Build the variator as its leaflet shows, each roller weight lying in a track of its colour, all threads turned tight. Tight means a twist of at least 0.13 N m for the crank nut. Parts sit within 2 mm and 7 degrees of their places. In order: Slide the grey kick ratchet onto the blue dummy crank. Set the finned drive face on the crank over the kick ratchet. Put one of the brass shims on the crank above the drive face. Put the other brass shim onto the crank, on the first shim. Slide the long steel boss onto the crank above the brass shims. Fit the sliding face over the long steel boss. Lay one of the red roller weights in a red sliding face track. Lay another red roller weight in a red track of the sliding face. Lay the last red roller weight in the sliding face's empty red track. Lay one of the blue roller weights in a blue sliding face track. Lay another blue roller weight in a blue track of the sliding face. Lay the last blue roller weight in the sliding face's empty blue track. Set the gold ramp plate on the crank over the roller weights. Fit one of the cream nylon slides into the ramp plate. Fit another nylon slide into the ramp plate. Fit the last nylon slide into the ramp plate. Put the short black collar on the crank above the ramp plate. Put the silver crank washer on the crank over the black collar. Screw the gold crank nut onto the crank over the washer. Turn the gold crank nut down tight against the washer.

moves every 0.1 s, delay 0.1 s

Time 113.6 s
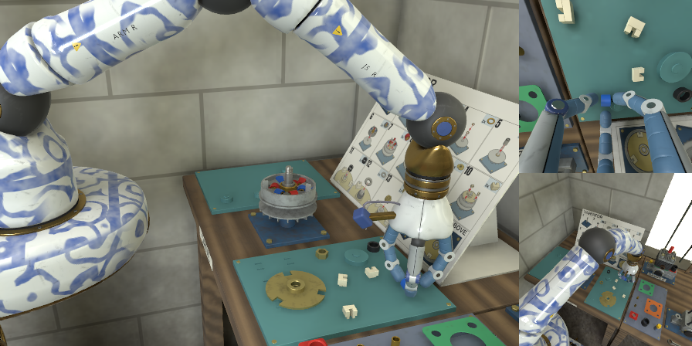C523 R557607402500600499534500594025t500480647i519510646m483510647e489499405

Rt500505500i495498500m505497500
Rt500505500i495498500m505497500
Rt500505500i494498500m505497500
Rt500500499i498501499m506496499
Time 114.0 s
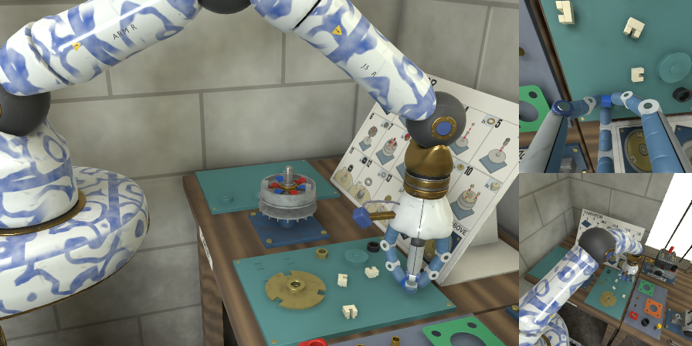C523 R557607402500600499534500594015t500485647i517508647m489507647e489499405

Rt500499499m506496499
Rt500505498i493497497m504497497
Rt500510497i488495496m506496496
Rt500512495i484493493m508495494
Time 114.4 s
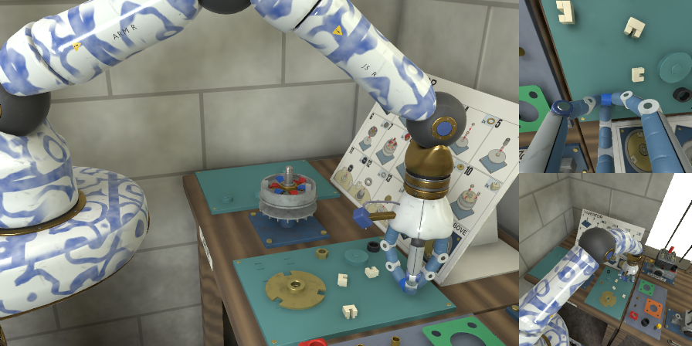C523 R557607402500600499534500594011t500485647i517508647m493504647e489499405

Ri485493493
Ri486493493
hold
hold
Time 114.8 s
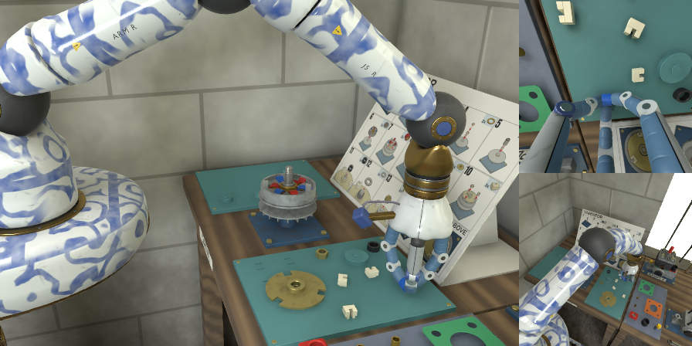C523 R557607402500600499534501594009t500488647i516507647m494504646e489499405

R501497500
R500493501
R495488506
R490484513500499500500i487492493
R482479522500495501500t500507497i490492495m504497498
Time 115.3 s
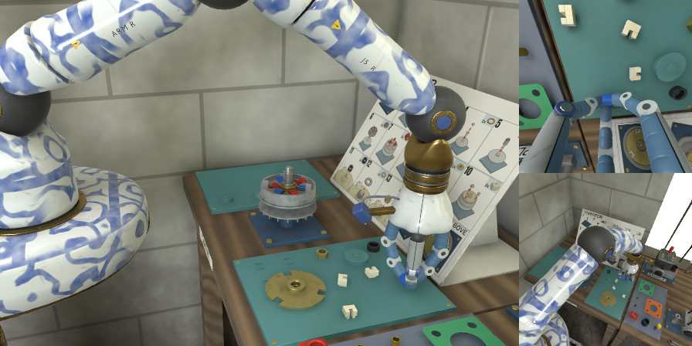C523 R556604403500600499534500594008t500488646i515508647m494504646e488496405

R476475529500489501500
R473471534500479500500i490491494m504497497
R472470535500471500500t501509496i489491493m506496496e475469512
R471469535500467501500i488490493m507495496e474472510
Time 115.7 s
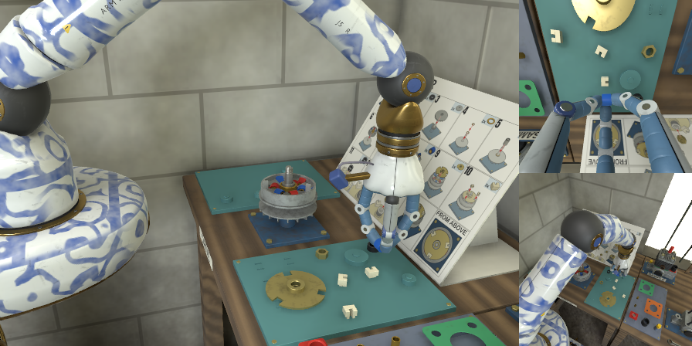C523 R547594415501600499517501598009t500488647i515508647m494504646e480484410

R471470536500465501500t501510495i487490493m507495496
R471470535500464501500t501510495
R471470535500465501500t501510495
R471471536500465501500t501510495m506496496
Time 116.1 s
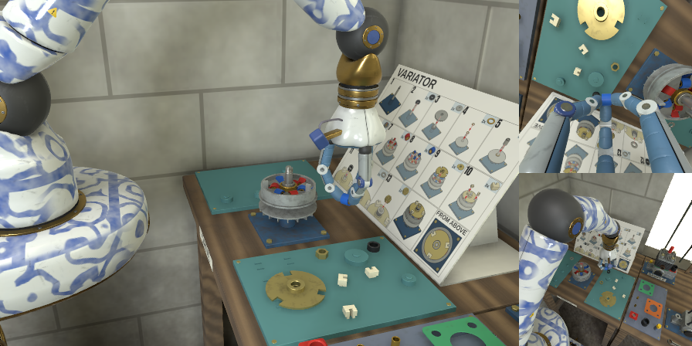C523 R536583428501600499474501597008t500488647i515507647m494504646e469473413

R470473537500464501500
R469477538500465501500
R469482538500465501500
R471492537500466501500
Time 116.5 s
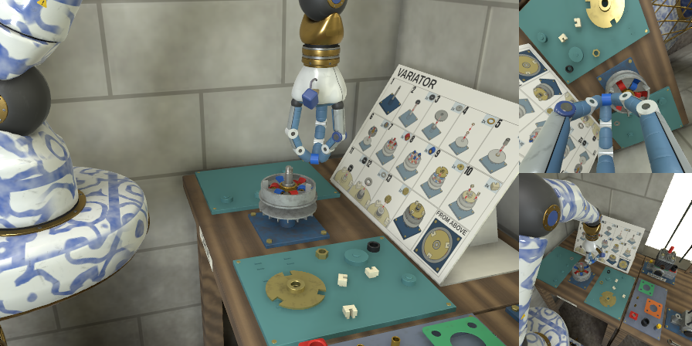C523 R524571443501600499429501570008t500488647i515507647m494504646e459466415

R474504532500468501500i489490493m504497497
R482518523500475501500t501510495i488490492m505496496
R488527515501483501500t501510495
R494526508501491500500t501509496i489491494m503498498
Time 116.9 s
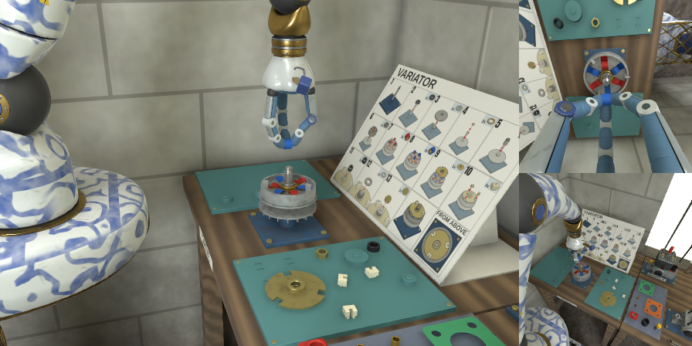C523 R511571459500600499403501525009t500488647i515507647m494504646e456465418

R498518503t501510495i488490493m504497498
R499509500t501509496i489490494m503498499
Rt501507497i491492495m502498499
Rt501507497
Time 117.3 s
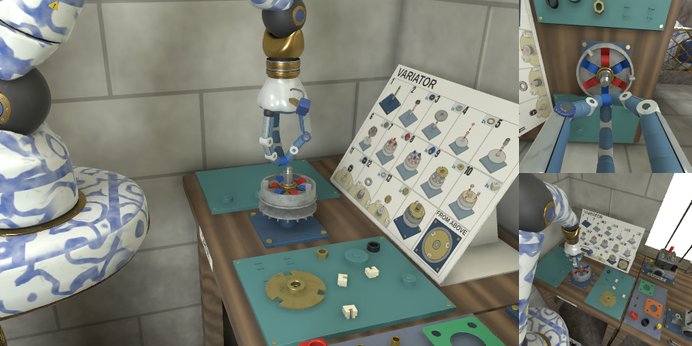C523 R510579461500600499401500517009t500488647i515507647m494504646e460467419

Rt501508496i490491494
R500500500t501509496i489491494
hold
Rt501508496i490491494
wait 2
R501506501500501500500
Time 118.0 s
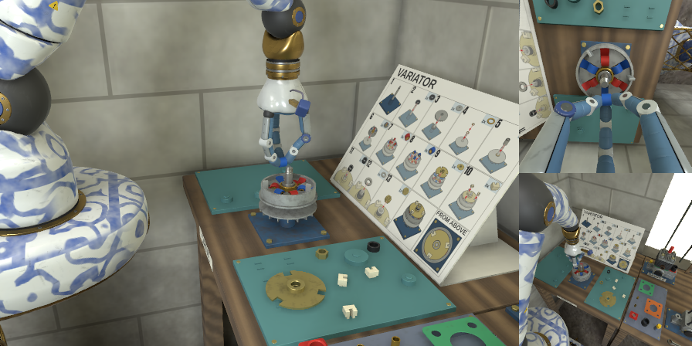C523 R510580461500600499402500518009t500488647i515508647m493504646e460467419

R501513501
R502518501
R501520500501501500500
R501516500
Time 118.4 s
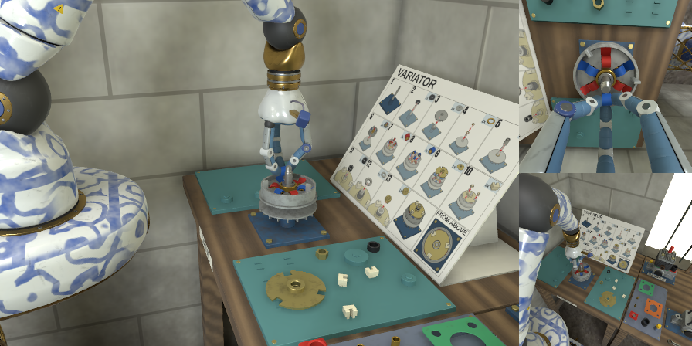C523 R510585461500600499402500519009t500488647i515508647m493504646e463469420

R500510500500500500500
R500504500
hold
Rt501509496i489491494m503498499
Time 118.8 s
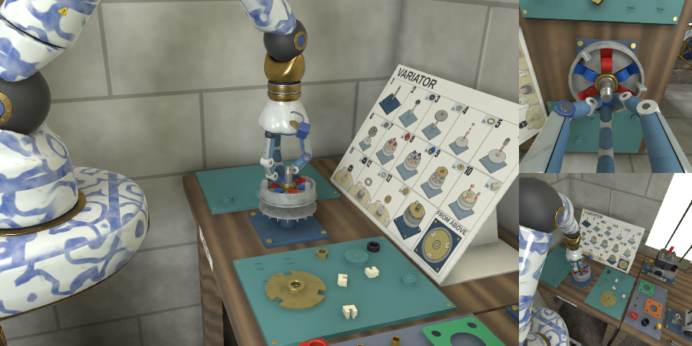C523 R510589461500600500402500519009t500488647i515507647m494504646e465471421

Rt501510495i488490493m504497498
Rt501508496i491492495m503498498
Rt500503499i497497498m501499499
Rt500499500i501500500m499500500
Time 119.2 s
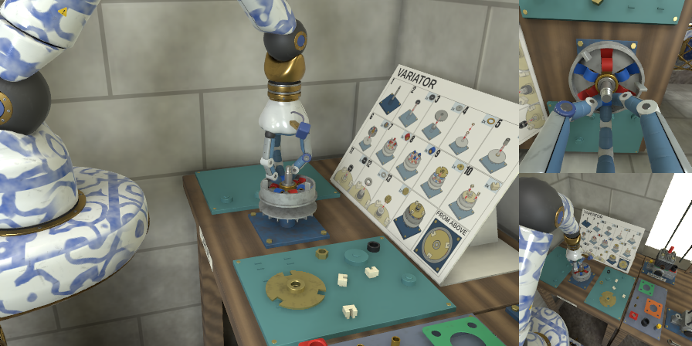C523 R510589461500600500402500519009t500488647i515507647m494504646e465471421

Rt500499500i501501500m498501500
Rt500498499i502501500m497501500
Rt500498499i503501500m496502500
Rt500495500i505503500m492504501
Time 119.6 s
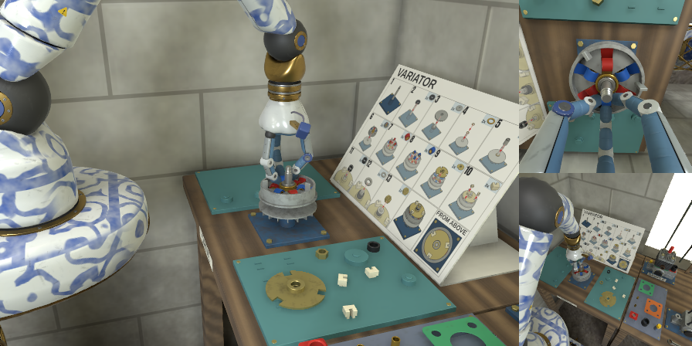C523 R510589461500600500402500519011t500486647i516508647m494504645e465471421

Rm489506502
Rt500495501i505504501m487507503
Rt500495501m487507504
Ri506504502m486507505
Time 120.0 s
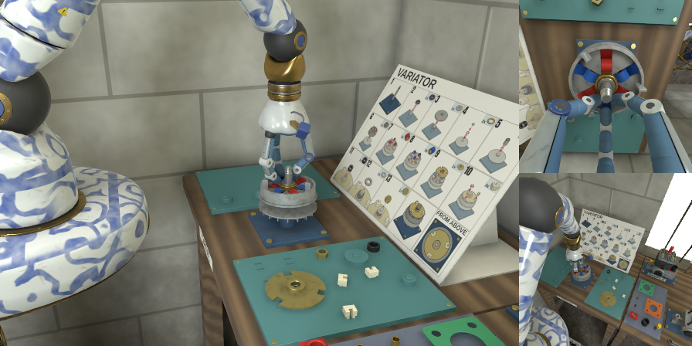C523 R510589461500600500402500519015t500484646i516509645m490506643e465471421

R500496501t500494501m485508505
R499491501t500494502i507504503m484508506
R499483502t500495502i506503502m484508505
R499478501t500501501i498499500m489505504
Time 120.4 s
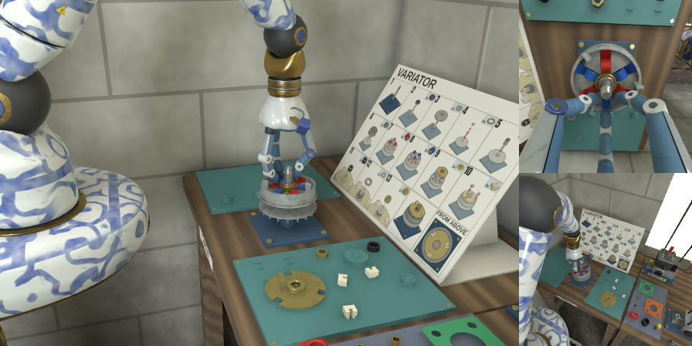C523 R510586461500600500402500519031t500479647i522513647m479512647e464470420

R500479500t500503500i495497500m504498500
R500485499i494496499m509495498
R500493500
R500497500m506497498
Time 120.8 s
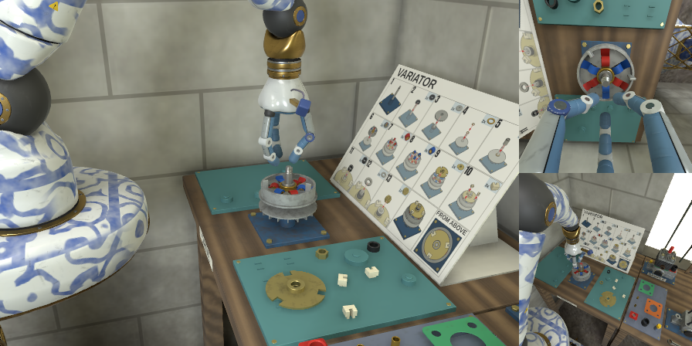C523 R510579461500600500402500519028t500481647i518511647m478512648e460467419

hold
R500500500
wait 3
Rt500497501i502501501m497502501
Rt500482505i515509505m484509505
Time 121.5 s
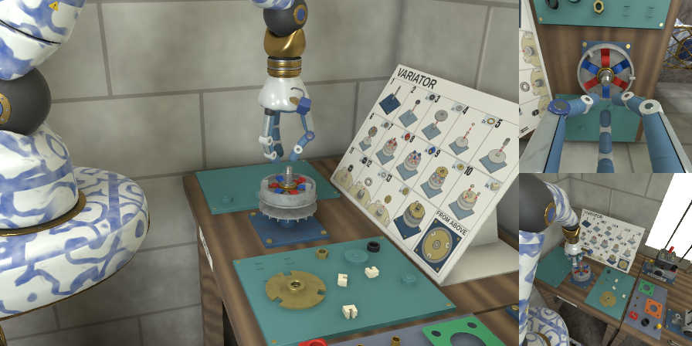C523 R510579461500600500402500519022t500481647i516510647m484509647e460467419

Rt500464505i535520505m465521505
Rt500449500i547527500m454527500
Rt500457495i540523495m460523495
Rt500474494
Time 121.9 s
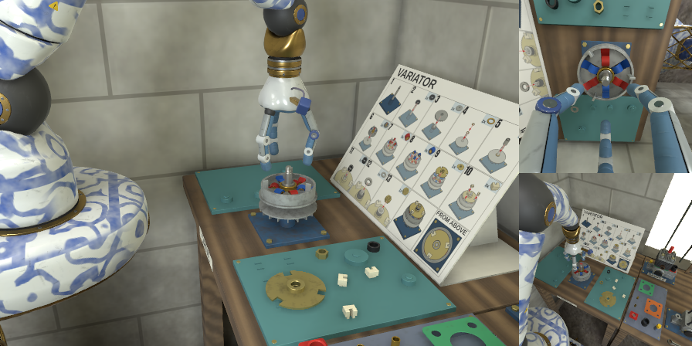C523 R510579461500600500402500519094t500445653i547527653m453527653e460467419

Rt500488496m490506496
hold
hold
Rt500500501
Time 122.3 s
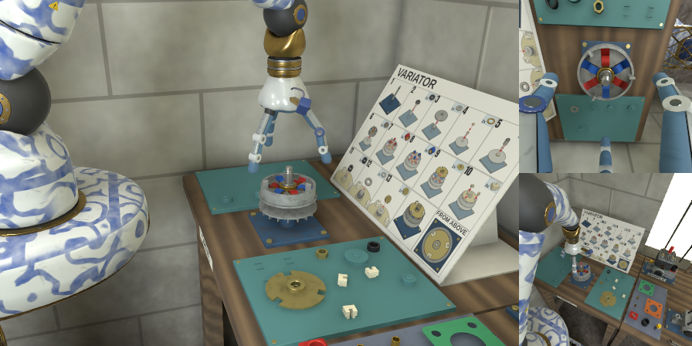C523 R510579461500600500402500519142t500418646i570541647m430541647e460467419

Rt500502500
R500497498500501500500t500510500i495497500m505497500
R500491496500502500500t500512500i490494500m510494500
R501489486500505500500t500511500i490494500m510494500
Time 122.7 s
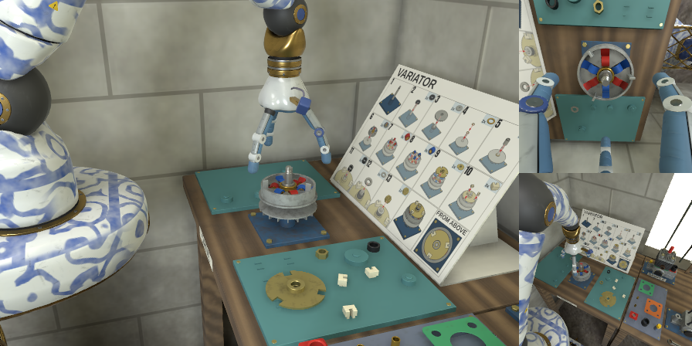C523 R510578461500600500402500520142t500421647i569540647m431540647e460467419

R502490472500508500500t500508500i491495500m509494500
R502494460500511500500t500506500i491495500m509494500
R502498454500512500500t500504500i491495500m510494500
R503502450500512500500t500505500i491495500m510495500
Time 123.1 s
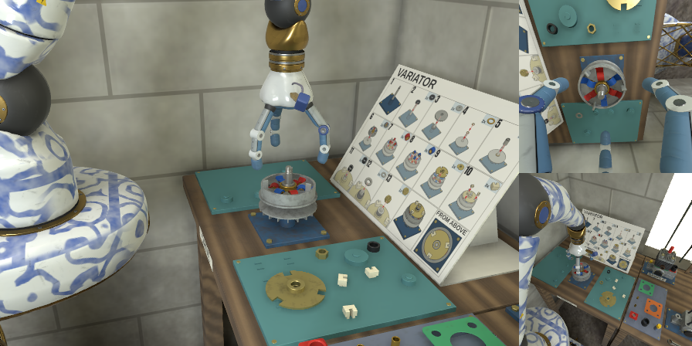C523 R511575453500600500404500528118t500433647i558534647m442533647e455464414

R503505449500512500500t500506500i491495500m510495500
R503507449499513500500t500508500i491495500m510494500
R503509450499513500500t500508500i491494500m510494499
R503514453500512500500t500508499i490494496m510494494
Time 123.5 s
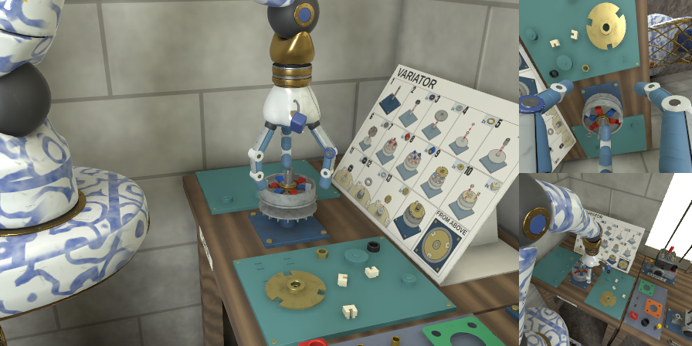C523 R512576429500600500412500547093t500441647i546526647m456526647e452462407

R502520454500512500500t500508499i490494492m510494490
R502527459499512500500t500508500i490494489m511494488
R502535466499513500500t500510496i490494489m510494491
R502539475499512500500t500512492i491495493m503498495
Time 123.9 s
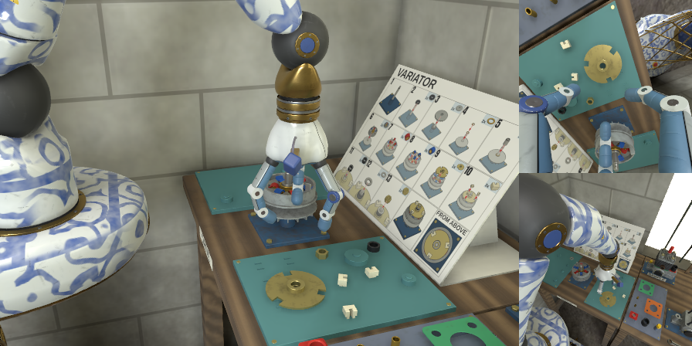C523 R513585409500600500422500563065t500452646i532518640m470518637e456464401

R501539484500511500500t500512489i497498497m503499499
R500533492500509500500t500512490i497499499m502499500
R500523497499506499500t500509495m501499499
R500512499499503499500t500502502i492496497m506496497
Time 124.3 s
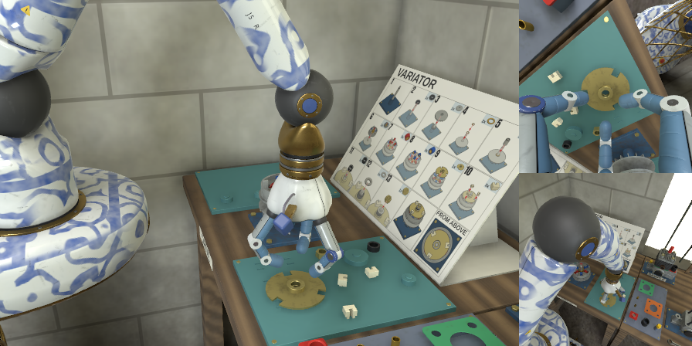C523 R513601402499600500433499574045t500468635i525514633m475515633e466472397

Rt500494504i499499500m501499500
R500500500t500499498
Rt500503496
hold
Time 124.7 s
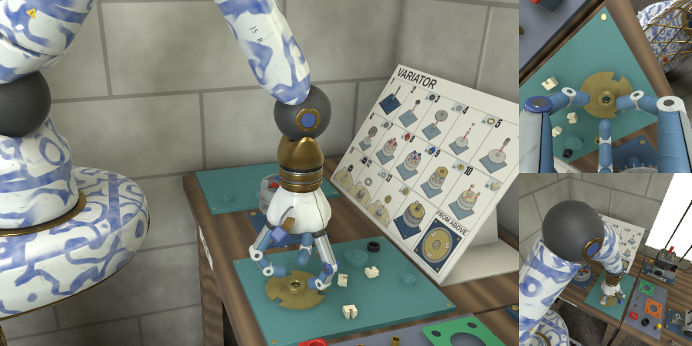C523 R514604401500600500435500576039t500467637i521512632m478513632e468473398

Rt500503499
hold
hold
R499504500
R499509500
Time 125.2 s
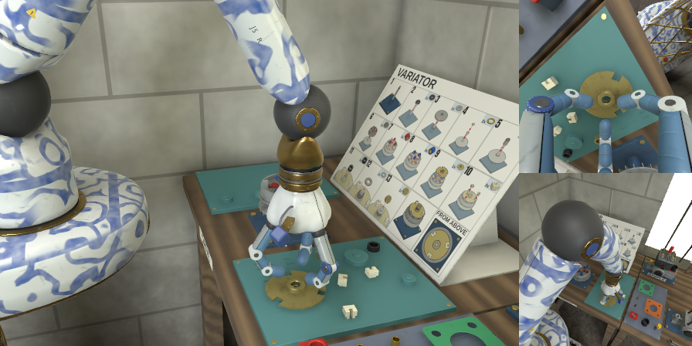C523 R514604401500600500435501576038t500473633i523513633m477513633e468473398

R499513500
R500514499
R500511500
R500507500
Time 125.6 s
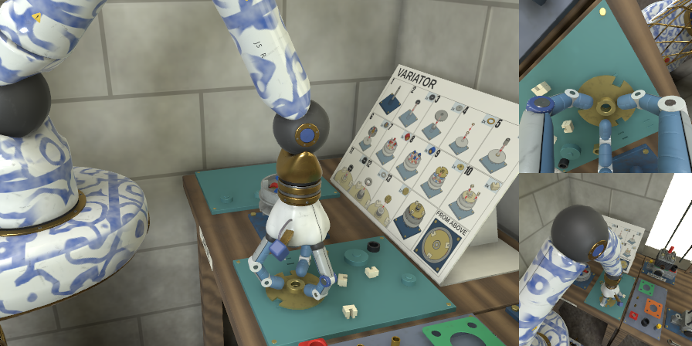C523 R513610401500600500435500576038t500473633i523513633m477513633e471476398

R500503500
hold
hold
Rt500505500i496498500m504498500
hold
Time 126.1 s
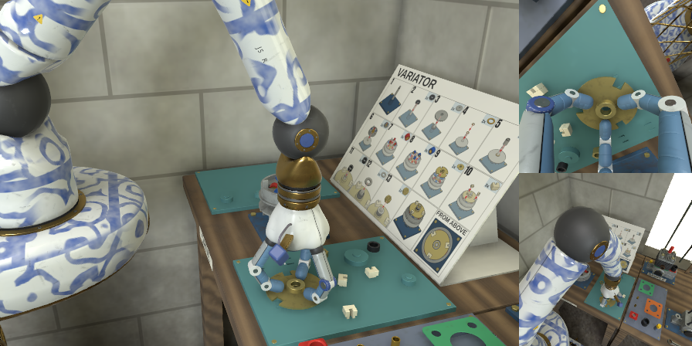C523 R513611401500600500435501576038t500473633i523513632m477513632e472477398

Ri496498500m504498500
Rt500503500i496498500m504498500
Rt500503500i496498500m504498500
Rt500503500i500500501m504498500
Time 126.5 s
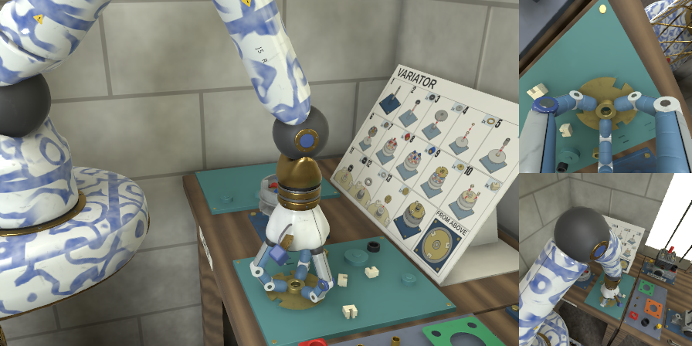C523 R513611401500600500435501576027t500478632i518511632m482511632e472477398

Rt500503500m499500500
R500501500t500504500
Rt500501499i496498498m504498498
Rt500505496i489494494m512493494
Rt500510493i484490488m517490488
Rt500511493i483490488m517490488
hold
